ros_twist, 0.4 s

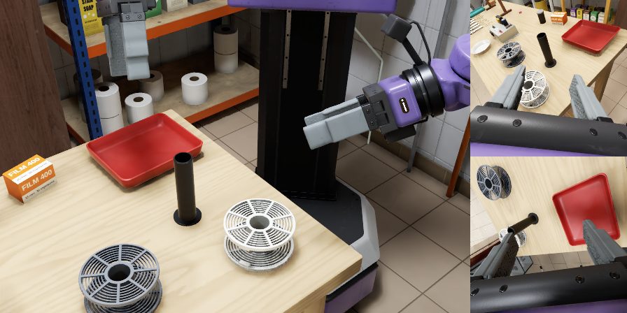R 527 -251 173, 39 12 -91, -76 -51 -40, 94. L 596 11 137, 14 -91 -39, -91 3 -40, 65. Camera 1188 -20 539, -79 -10 -61, -12 99 -1

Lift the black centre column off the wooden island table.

right_twist: {linear: {x: 0.044, y: 0.076, z: -0.032}, angular: {x: -0.56, y: -0.48, z: 1.20}}
right_gripper: {position: 0.094}
left_twist: {linear: {x: 0.028, y: -0.054, z: -0.061}, angular: {x: -0.83, y: 0.65, z: 0.16}}
left_gripper: {position: 0.065}
